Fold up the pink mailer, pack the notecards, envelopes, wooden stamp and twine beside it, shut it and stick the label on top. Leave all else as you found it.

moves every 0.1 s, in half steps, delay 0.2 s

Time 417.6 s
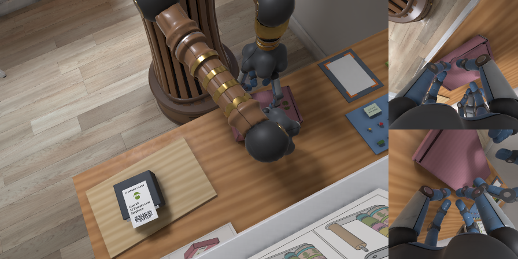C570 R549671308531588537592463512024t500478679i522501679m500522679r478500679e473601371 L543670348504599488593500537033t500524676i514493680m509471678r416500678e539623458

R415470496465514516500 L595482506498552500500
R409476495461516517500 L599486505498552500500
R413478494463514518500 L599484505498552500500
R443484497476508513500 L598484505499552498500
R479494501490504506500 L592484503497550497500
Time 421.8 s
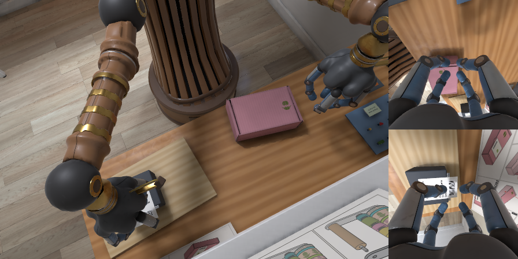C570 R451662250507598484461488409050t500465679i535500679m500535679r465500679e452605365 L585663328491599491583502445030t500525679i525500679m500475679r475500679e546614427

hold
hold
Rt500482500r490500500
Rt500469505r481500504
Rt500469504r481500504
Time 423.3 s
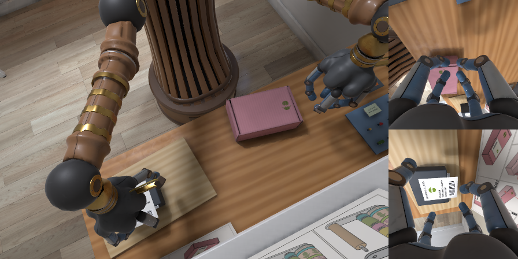C570 R451662250507598484461488409130t500385675i535500679m500535679r404500681e452605365 L585663328491599491583502445030t500525679i525500679m500475679r475500679e546614427

R503516497506498501500t500494498r485500494
R507534489511498505500t500494498r488500495
R508542483513498507500t500493497r492500497
R508542485513498507500t500494497r494500498
R504536493511500505500r497500499
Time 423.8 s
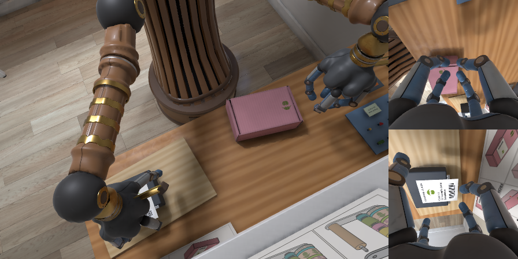C570 R452668248505599489462492408142t500373671i535500679m500535679r379500672e452602362 L585663328491599491583502445030t500525679i525500679m500475679r475500679e546614427

R500532498507500504500
R499528506505500503500
R497520514505500503500
R493510521
R492500523
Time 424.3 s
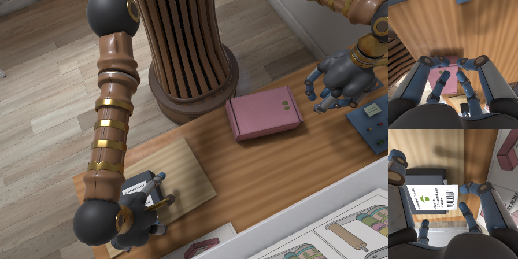C570 R452678247501600499463499407146t500369668i535500679m500535679r375500671e452595352 L585663328491599491583502445030t500525679i525500679m500475679r475500679e546614427

R492494523
R494486517
R497482514
R500478508
R498474508
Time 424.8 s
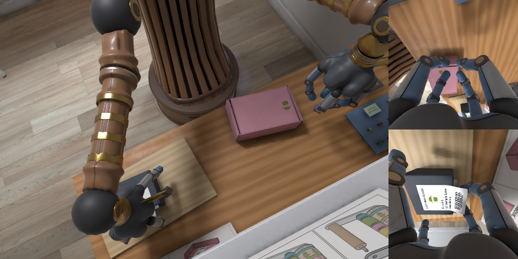C570 R450677252500600499463499407146t500369668i535500679m500535679r375500671e451598356 L585663328491599491583502445030t500525679i525500679m500475679r475500679e546614427

R498472508
R498472510
R498474508
R498484508
hold
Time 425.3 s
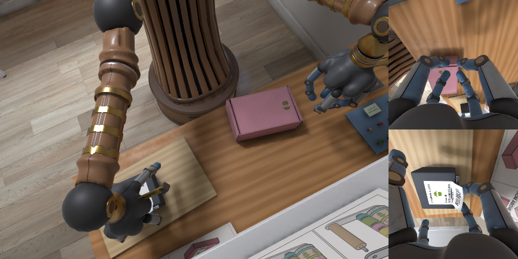C570 R449671253500600499463499407146t500369668i535500679m500535679r375500671e452600358 L585663328491599491583502445030t500525679i525500679m500475679r475500679e546614427

hold
hold
Rt500518509i492500501m500492501r508500505
Rt500534515r517500508
Rt500535513i492500500m500492500r519500508
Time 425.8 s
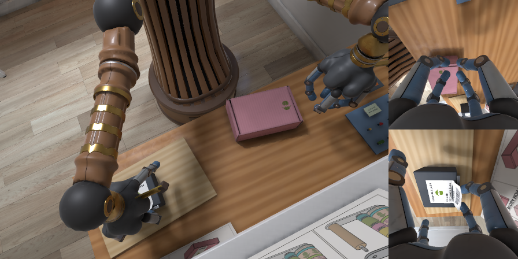C570 R449670253500600500463500407146t500369668i535500679m500535679r375500671e452600359 L585663328491599491583502445030t500525679i525500679m500475679r475500679e546614427

Rt500536508i492500500m500492500r520500507
Rt500532505i492500500m500492500r520500506
Rt500527504i492500500m500492500r520500505
Rt500524502i492500500m500492500r519500504
Rt500524500i491500498m500491499r517500503
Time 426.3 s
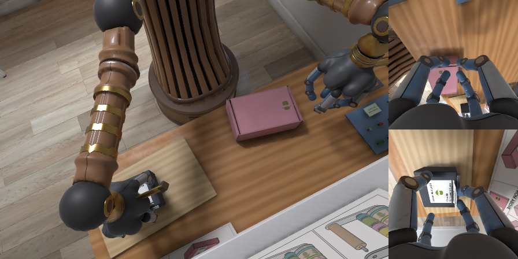C570 R449670254500600500463500407077t500426686i522500681m500522680r404500682e452600359 L585663328491599491583502445030t500525679i525500679m500475679r475500679e546614427

Rt500525498r516500502
Rt500524497r515500502
Rt500523496r514500501
Rt500522495r514500501
Rt500520495r514500501
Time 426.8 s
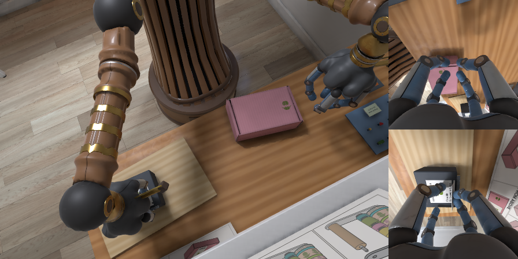C570 R449670254500600500463500407028t500465685i513500679m500513679r429500687e452600359 L585663328491599491583502445030t500525679i525500679m500475679r475500679e546614427

Rt500512496r514500500
Rr514500500
Rt500503499r515500499
Rt500503498r515500499
Rt500504497r515500498
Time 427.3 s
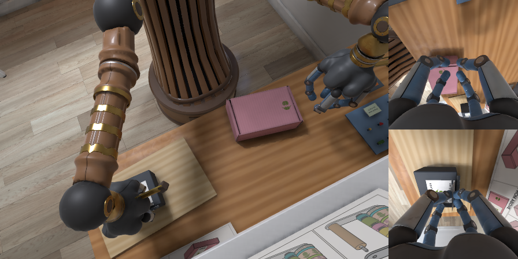C570 R449670254500600500463500407007t500486680i513500679m500513679r450500687e452600359 L585663328491599491583502445030t500525679i525500679m500475679r475500679e546614427

Rt500504497r515500497
Rt500504497i498500500m500499499r515500496
Rt500503498i497500499r515500495
Rt500502499i496500499m499497498r514500496
Rt500501501i495499498r512500496
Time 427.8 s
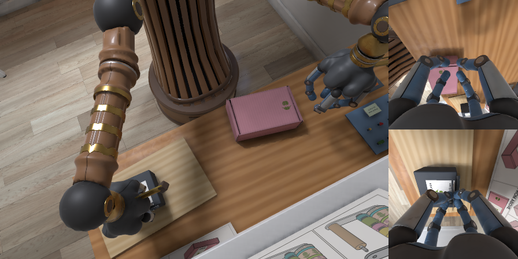C570 R449669253500600500463500407005t500489678i513500680m500513679r473500684e452600359 L585663328491599491583502445030t500525679i525500679m500475679r475500679e546614427

Rt500500502m499496498
hold
hold
hold
Rt500503498i498500499m501500500
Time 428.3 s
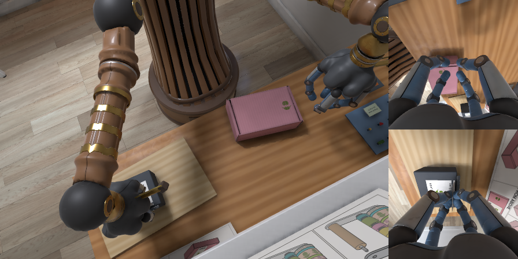C570 R449670254500600500463500407005t500488680i512500680m500512679r486500680e452600359 L585663328491599491583502445030t500525679i525500679m500475679r475500679e546614427

Rt500506497i493500497m500496498r506500497
Rt500509495i489500494m500491495r511500494
Rt500510495i486500492m500487493r513500493
Rt500509495m500489493
Rt500508496i488500494m500490495r510500495
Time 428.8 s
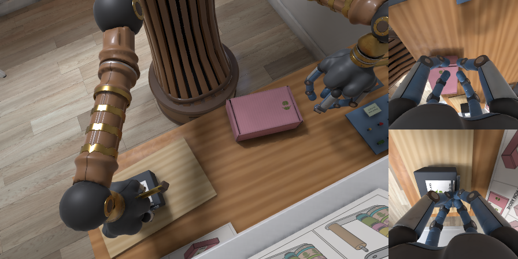C570 R449670254500600500463500407003t500489679i512500679m500512678r488500679e452600359 L585663328491599491583502445030t500525679i525500679m500475679r475500679e546614427

Ri488500493m500490494r510500494
R499492506498500500500
R495484511495500497500
R491476519491500496500t500508495m500489494r511500494
R490474524489500495500i487499492
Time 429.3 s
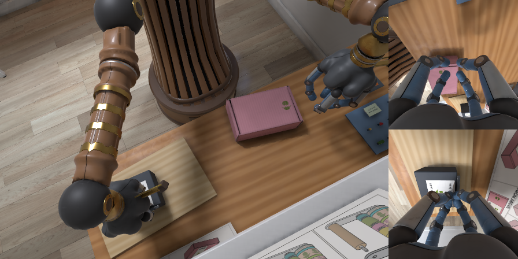C570 R449669254501600499463499407002t500489679i511500679m500511678r488500678e452601359 L585663328491599491583502445030t500525679i525500679m500475679r475500679e546614427

R490474526485500494500
R487474528483500492500i488499493r512500493
R488472532483500492500
R488472532481500491500
R489472530481500491500
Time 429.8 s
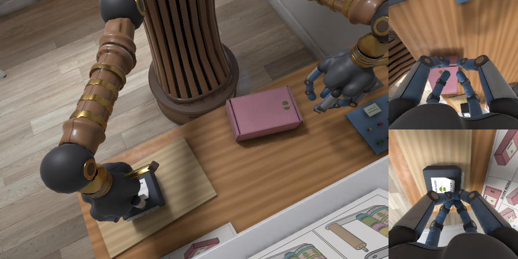C570 R446662260507599485462489408002t500490679i511500679m500511678r488500678e449609372 L585663328491599491583502444030t500525679i525500679m500475679r475500679e546614427

R489472530483500492500
R492478523489500495500
R495490511495500497500
hold
hold
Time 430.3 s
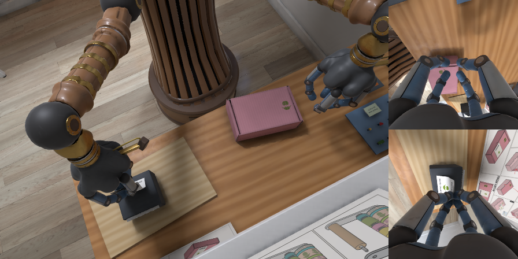C570 R444655266512595472462478410002t500489679i511500679m500511678r488500678e445616386 L585663328491599491583502445030t500525679i525500679m500475679r475500679e546614427

R499480506504500501500
R497460512507500504500
R500450518507496506500
R508454525506486508500
R534468537503464513500
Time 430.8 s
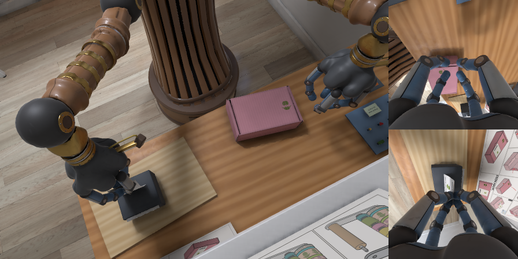C570 R443650267511596474462480410002t500489679i511500679m500511678r488500678e445616385 L585663328491599491583502445030t500525679i525500679m500475679r475500679e546614427

R558482549498444518500
R571490556495434519500
R572492558495430519500
R571494556495430519500
R571494556493432519500
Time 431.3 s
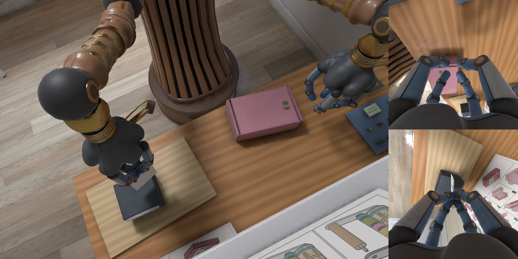C570 R456644279507597477508477403002t500489679i511500679m500511678r488500678e445618389 L585663328491599491583502445030t500525679i525500679m500475679r475500679e546614427

R571494556493432519500t500508496m500489493r512501493
R570496558491432519500
R571500562487434520500
R573504565482436522500
R572506567478436524500
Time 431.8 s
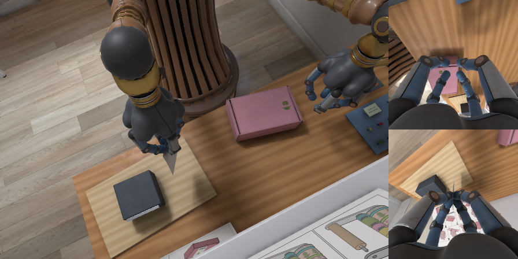C570 R475643293504596473569478431002t500490679i511500679m500511678r488500678e443621400 L585663328491599491583502445030t500525679i525500679m500475679r475500679e546614427

R572510567476438523500
R572512569474438523500
R572510567474438523500
R571512564474440523500
R571514562472444522500
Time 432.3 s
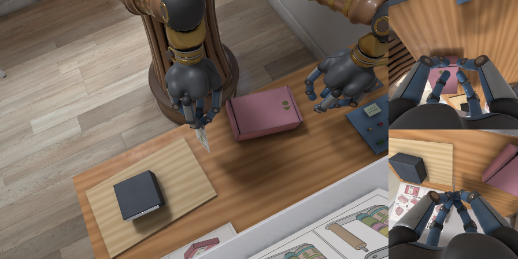C570 R496645311504589455599489488002t500490679i511500679m500511678r489500678e436624417 L585663328491599491583503445030t500525679i525500679m500475679r475500679e546614427

R568516558470450524500
R567516553469456527500
R566520549466462529500
R565522546464464528500
R565522544463464526500
